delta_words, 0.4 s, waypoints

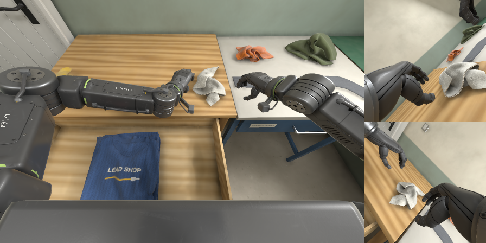R 218 368 361, -12 94 32, -33 -34 88, 35, tips 12 16 104, 18 63 106, 4 63 105, -11 63 102, -23 65 92. L 27 395 430, 22 79 57, -33 61 -72, 31, tips 13 -17 104, 18 -61 105, 3 -61 105, -11 -62 102, -23 -64 92. Base. Head 0 57. Camera 639, 0 84 54, 100 0 0

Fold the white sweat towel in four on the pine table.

R right 0 close 1t500500500i500500500m500500500r500500500l500500500 L right 54 down 44 away 19 tipaway 16 ccw 10 tipright 6t500500500i500500500m500500500r500500500l500500500 B500500500
